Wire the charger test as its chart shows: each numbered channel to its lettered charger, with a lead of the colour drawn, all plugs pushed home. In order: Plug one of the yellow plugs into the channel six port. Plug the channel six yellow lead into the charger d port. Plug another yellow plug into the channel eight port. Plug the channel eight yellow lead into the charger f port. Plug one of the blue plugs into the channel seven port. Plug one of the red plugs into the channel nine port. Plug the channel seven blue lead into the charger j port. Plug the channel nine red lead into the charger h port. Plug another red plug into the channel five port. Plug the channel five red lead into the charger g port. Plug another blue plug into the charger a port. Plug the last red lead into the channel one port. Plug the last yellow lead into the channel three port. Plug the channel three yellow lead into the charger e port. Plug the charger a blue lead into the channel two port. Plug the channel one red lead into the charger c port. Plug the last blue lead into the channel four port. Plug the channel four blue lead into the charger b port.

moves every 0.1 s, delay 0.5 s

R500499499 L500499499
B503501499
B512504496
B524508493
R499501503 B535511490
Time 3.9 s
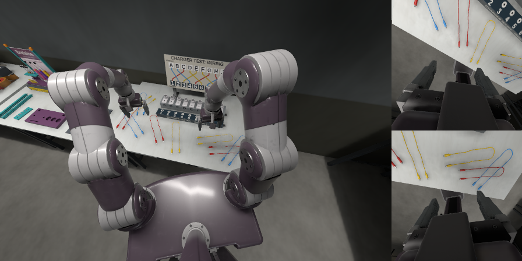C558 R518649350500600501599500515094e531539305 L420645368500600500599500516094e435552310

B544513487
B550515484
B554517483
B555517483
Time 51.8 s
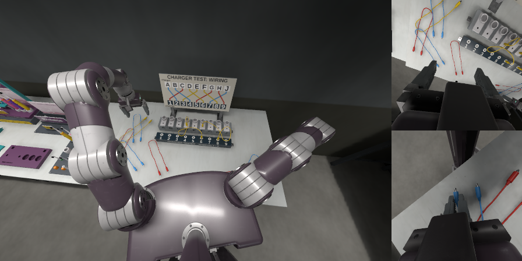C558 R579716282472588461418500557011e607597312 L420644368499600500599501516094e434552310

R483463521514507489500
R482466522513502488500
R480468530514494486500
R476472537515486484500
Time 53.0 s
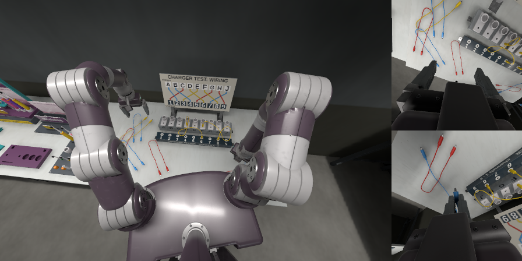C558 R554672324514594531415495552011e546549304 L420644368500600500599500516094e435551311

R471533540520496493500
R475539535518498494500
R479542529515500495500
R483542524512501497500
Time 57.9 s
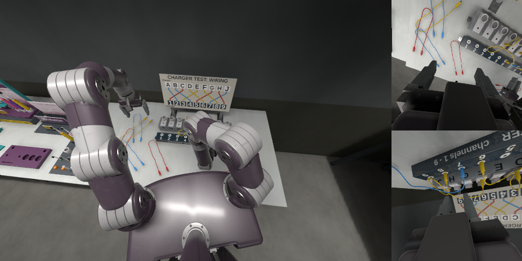C558 R528691353528550582405500532032e503595314 L420645368500600500599500516094e435551310

B505507452
B506509443
B506511436
B507511431
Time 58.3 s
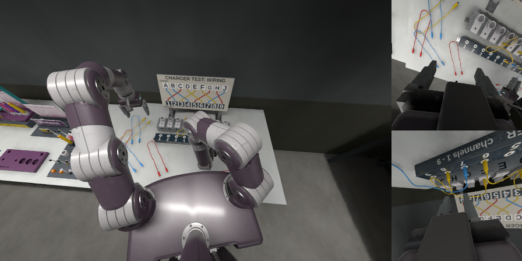C558 R528691353528550582405500532032e502595315 L420644368500600500599500516094e435551310

B508511427
B508512424
B507512424
B507512425
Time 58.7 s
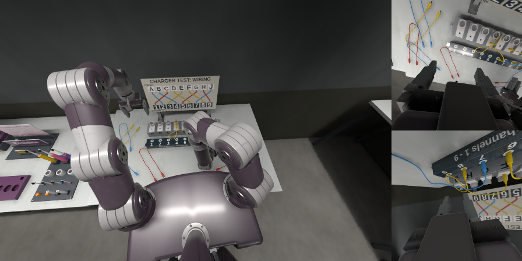C558 R528691353528550582405500532032e502595314 L420645368500600500599500516094e435551310

B507512428
B507511433
B506509440
B505508448
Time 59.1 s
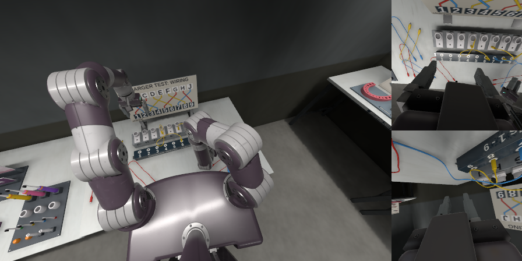C558 R528691353528550582405500532032e503595314 L420645368500600500599500516094e435551310

B504507457
B503506467
B502504478
B501502490
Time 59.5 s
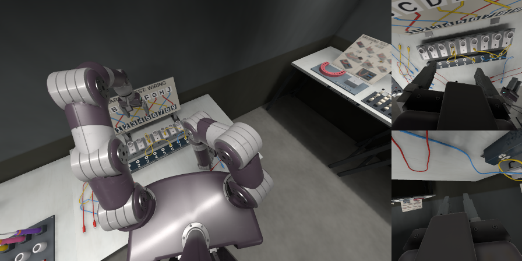C558 R528691353528550582405500532032e503595314 L420645368500600500599500516094e435551310

hold
hold
R497503494493501504500 B500500500
R493508489485502508500
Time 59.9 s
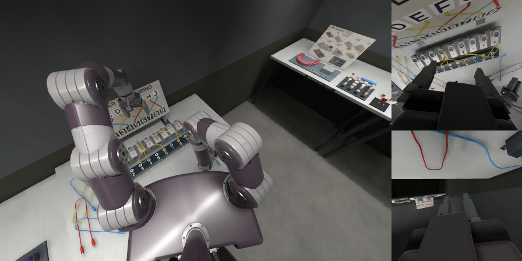C558 R528691353528550582405500532032e503595314 L420644368500600500599500516094e435551310

R492510486480504510500
R491510485476506511500
R491510485474508511500
R492509485474508511500
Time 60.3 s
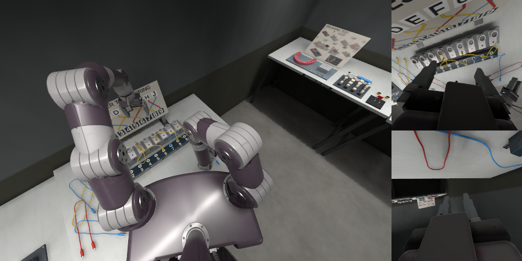C558 R527692352527554580406499533032e503593314 L420644368500600500599500516094e435551310

R492507485474509512500
R491506485476509513500e517485519 Le500501501
R490505488484507516500e521493512 Le499501501
R491504491492506518500
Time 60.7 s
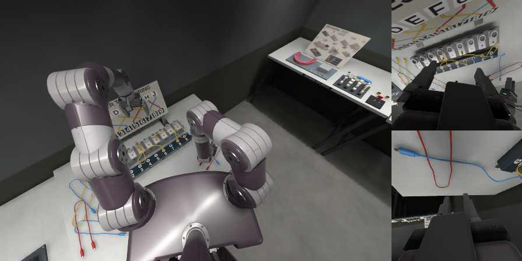C558 R523697346522581554409497542032e508581317 L420644368500600500599500516094e435551310

R493502493495507518500
R495502493495507517500e526503494
R495502493494506515500e517503514 Le500501501
R493502494494505515500
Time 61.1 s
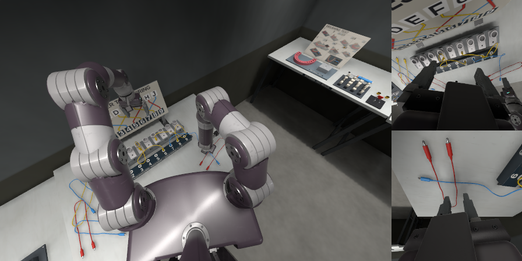C558 R519700340508597524416494553032e516575323 L420645368500600500599500516094e435551310

R490503492489505516500
R488504488482503517500
R490505485479498512500
R493505484478492504500
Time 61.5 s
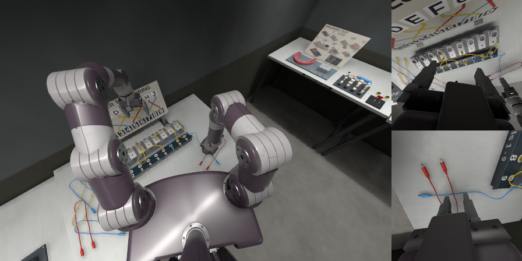C558 R516701338486598517425479562032e526576322 L420644368500600500599500516094e435551311

R494505485479488501500
R494507485480488502500
R494508485479491505500
R494509486478494510500
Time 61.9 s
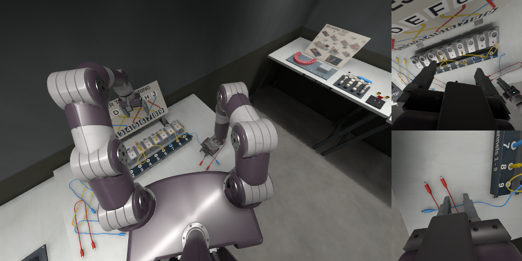C558 R511703333466594495431479570032e531580337 L420645368500600500599500516094e435551310

R496513488481497511500
R498519493488499508500
R499518497495499504500
R500509498
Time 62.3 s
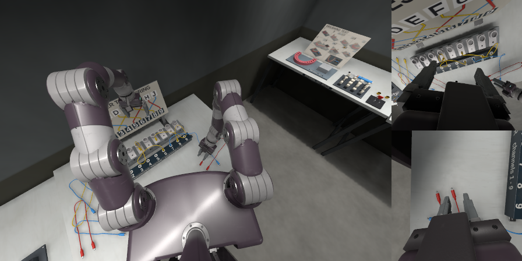C558 R508706327466585460421497561032e529588346 L420645368500600500599500516094e435551310

hold
hold
hold
R503506500500498500500
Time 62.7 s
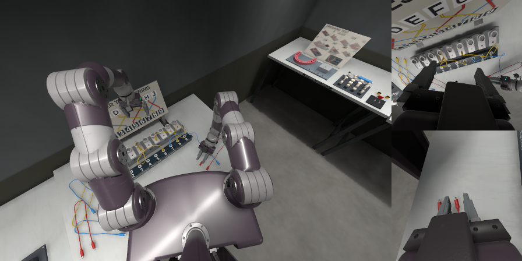C558 R507714324459571442419500558032e532604349 L420645367500600500599500516094e435551309

R506513501500495500500
R505515501500495500500
R503515500500497500500
R502511499
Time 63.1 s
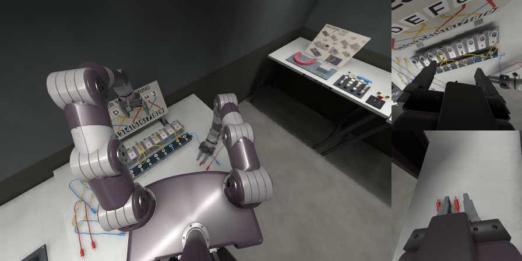C558 R507714324459571443419500558032e532605349 L420644368500600500599500516094e435551310

R501506499
hold
R500501499
R500501499500500500468
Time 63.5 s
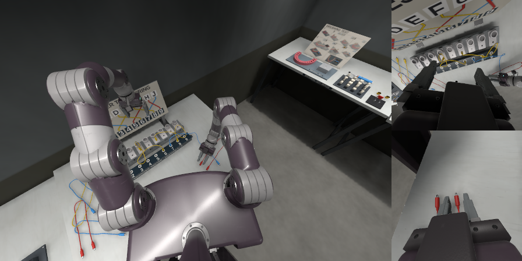C558 R509721324463570440415500553032e532612349 L420645368500600500599500516094e435551310

R500500499
hold
hold
hold
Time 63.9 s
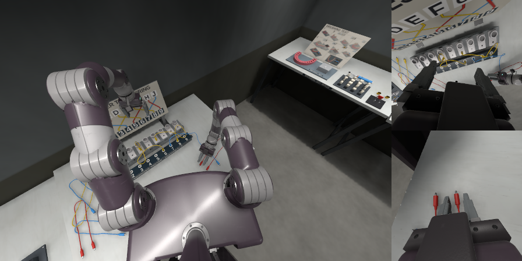C558 R509723325463571440415500553032e532614349 L420644368500600500599500516094e435551310

hold
R500484500502499501500
R499468502506497504500
R496467509513491510500
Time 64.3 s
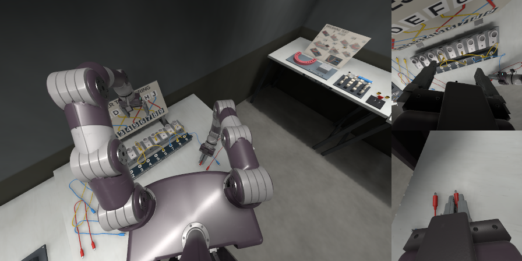C558 R509723325462570440415500553011e532614349 L420645368500600500599500516094e435551310

R492474516520486516500
R491481520523484518500
R491486522524483517500
R491489522525483516500
R490491522526483515500
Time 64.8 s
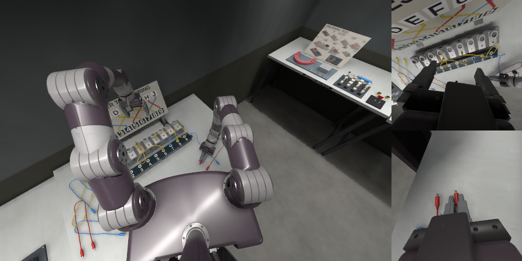C558 R509714326461573444413492550011e532601349 L420645367500600500599500516094e435551310

R491492521526482513500
R491491521527481512500
R491492521528481511500
R491492521528482510500
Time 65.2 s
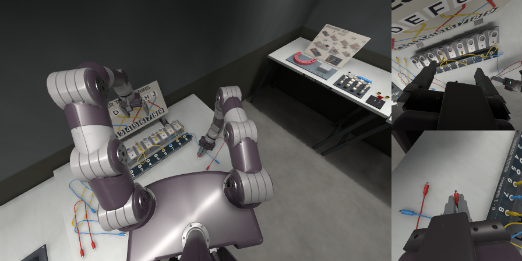C558 R504706335454580461411457517011e533591347 L420645368500600500599500516094e435551310

R491491521528482509500
R491491521528481508500
R491491522529481507500
R490491523529481505500
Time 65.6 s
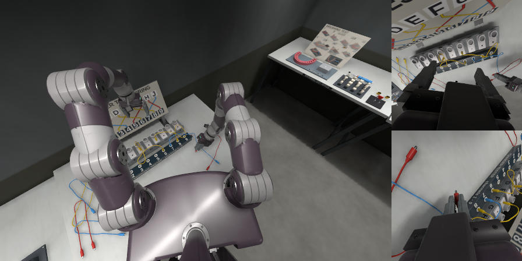C558 R500703345447582480423443472011e533587345 L420645368500600500599500516094e435551310

R489490525530482504500
R488492525529483504500
R488498521523486502500
R490504515515490501500
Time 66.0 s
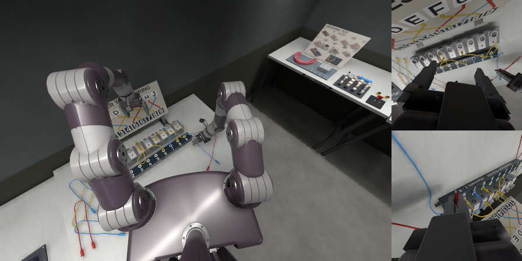C558 R496699355439580499444456430011e533586343 L420645368500600500599500516094e435551310

R494504507508495501500
hold
R500499499
hold
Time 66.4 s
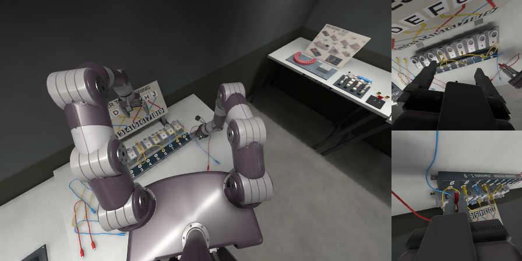C558 R491696367433573515468490406011e532587342 L420645368500600500599500516094e435551310

hold
hold
R494499503
R487499508
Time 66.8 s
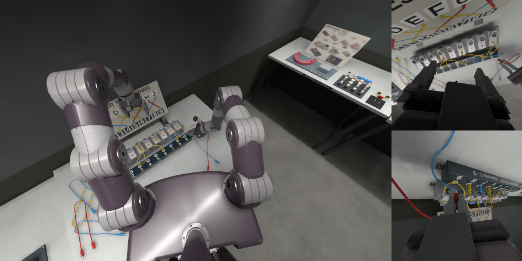C558 R489698370432571518474500403011e531590342 L420645368500600500599500516094e435551309

R481500511
R479501512
R484510509
R491518505
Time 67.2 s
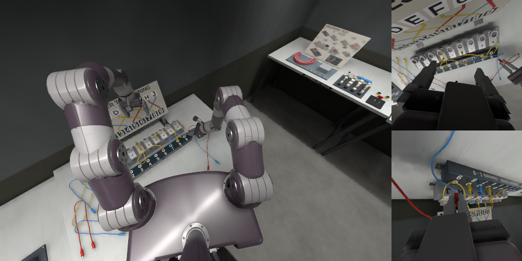C558 R488698370432571518474500403011e530590342 L420645368500600500599500516094e435551310

R497520502
R500517499
R502509495
R504502491
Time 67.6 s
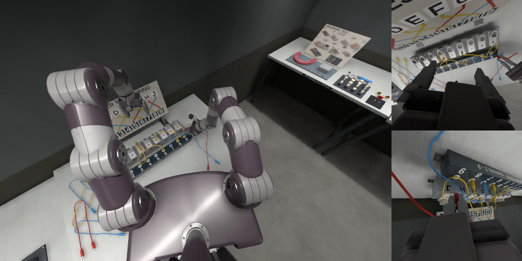C558 R480699375432571518475500403011e525594343 L420645368500600500599500516094e435551310

R505499487
R505499485
R505500487
R504500491
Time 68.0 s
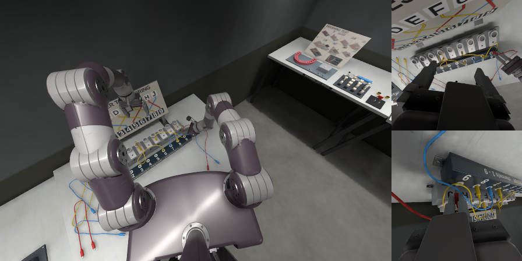C558 R478707376431571518474500403011e524601344 L420645367500600500599500516094e435551309

R501499498
R498499504
R497499507
R497499508
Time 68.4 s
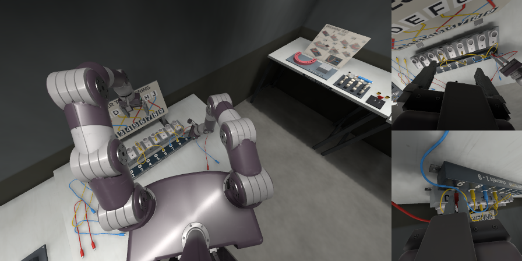C558 R480707371432571518474500403011e524600343 L420645368500600500599500516094e435551310

hold
R500499501
hold
hold
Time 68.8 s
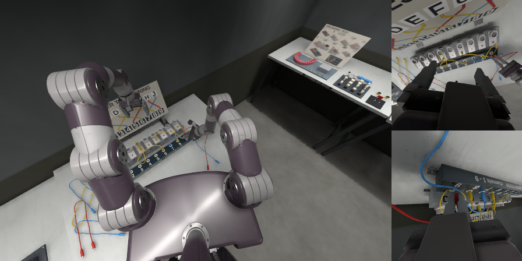C558 R480707371432571518474500403011e524600343 L420645368500600500599500516094e435551310

R500501499
R500504499
R501506499
R501506498
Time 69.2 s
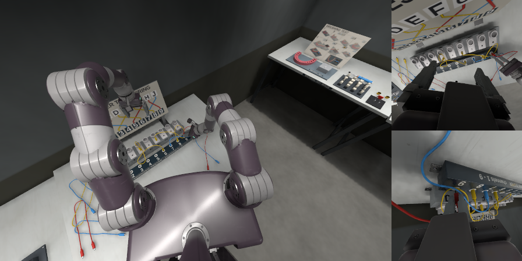C558 R479707373432571518474500403011e524600343 L420645368500600500599500516094e435551310

R501508498
R501509498
R501510498
R501510498
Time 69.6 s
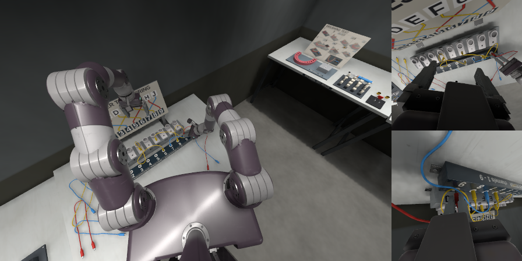C558 R479709373431571518474500403011e524602343 L420645368500600500599500516094e435551310

hold
hold
R501503498
R501500499
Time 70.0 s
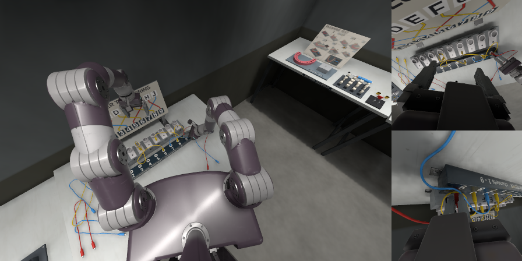C558 R479710374431570519474500403011e524605344 L420645368500600500599500516094e435551311

R501499499
R501499499500500499517
hold
hold
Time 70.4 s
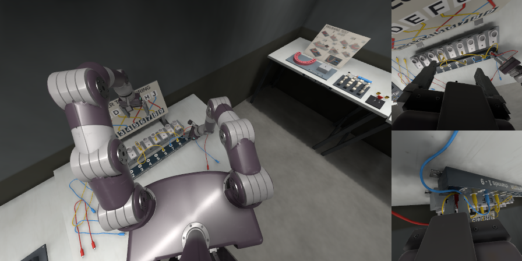C558 R479711374431570519474500403011e524605344 L420645368500600500599500516094e435551311

hold
R502497499
R510485497498503500500
R520474494495507500500 L503500500500501501460
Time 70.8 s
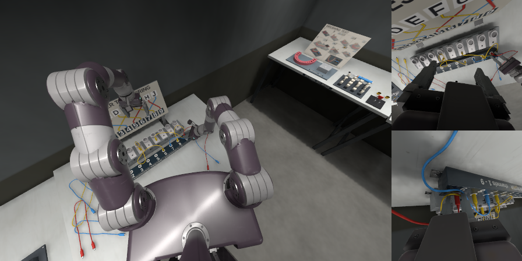C558 R480711373432571518474500403028e524604343 L420644368500600500599500516094e435551310

R527474494489516501500 L515505507502507504460
R531479494483526502504 L529511516504515507460
R532486495481530503500 L541516525507521510478
R531490496481531503500 L548518530510525512500
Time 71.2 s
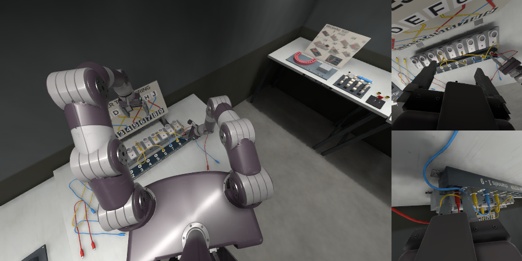C558 R482708372432571519472499404028e526601343 L420645367500600500599500516094e435551309

R530492496481531504500 L550520528513527512500
R529493495482532505500 L550520524515528510500
R527494495483532505500 L550519517516528508500
R526494495483532505500 L550519511517527506500
